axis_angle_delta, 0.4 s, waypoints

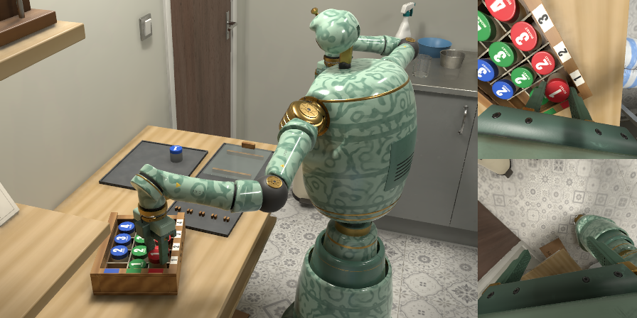R 341 -353 990, 0 0 -100, -100 8 0, 110. L 162 745 940, 0 -1 -100, -100 9 0, 43. Base. Camera -695 1463 1820, 56 -68 -48, -77 -64 1

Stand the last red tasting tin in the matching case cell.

right position: 0.0 0.0 0.0
left position: -0.1 -0.1 -2.9; rotation: -0.06 -1.00 0.04 0.6; gripper: 5.8
base: 0.0 0.0 0.0
